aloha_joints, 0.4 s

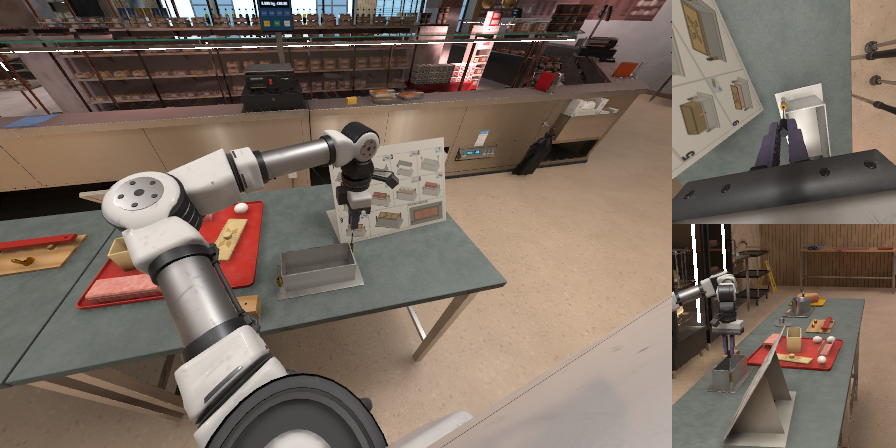R joints -25 107 84 107 72 90 18, 643 -241 1024, 0 0 -100, -98 18 0, 12. Torso joints 643. Base. Camera 247 -31 1439, 67 -27 -69, -37 -93 0
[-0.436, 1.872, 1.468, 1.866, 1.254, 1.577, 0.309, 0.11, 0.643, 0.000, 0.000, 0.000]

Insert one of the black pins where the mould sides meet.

[-0.440, 1.856, 1.485, 1.878, 1.276, 1.556, 0.307, 0.08, 0.643, 0.000, 0.000, 0.000]
